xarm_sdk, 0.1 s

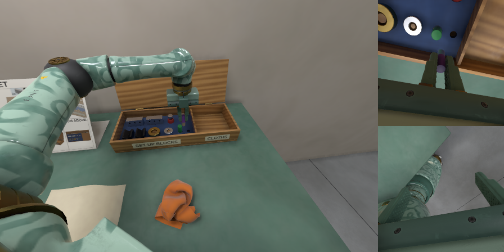R 298 -286 1107, 0 0 -100, 0 -100 0, 110. L 535 245 987, -2 0 -100, 55 -83 -1, 14. Base. Head 26 43. Camera 155 35 1344, 66 32 -68, 43 -90 0
right.set_servo_cartesian([298.0, -285.9, 1107.0, 180.0, 0.1, 0.0])
right.set_gripper_position(850)
left.set_servo_cartesian([535.2, 244.7, 986.7, -179.5, 0.7, 33.5])
left.set_gripper_position(104)
base.move(0.0, 0.0, 0.0)
head.move(25.7, 43.0)

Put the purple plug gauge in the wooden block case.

right.set_servo_cartesian([297.5, -285.2, 1107.3, 180.0, 0.0, 0.0])
left.set_servo_cartesian([552.3, 242.8, 977.7, -179.9, 0.2, 33.6])
left.set_gripper_position(0)
base.move(0.0, -0.1, 0.0)
head.move(25.6, 42.9)
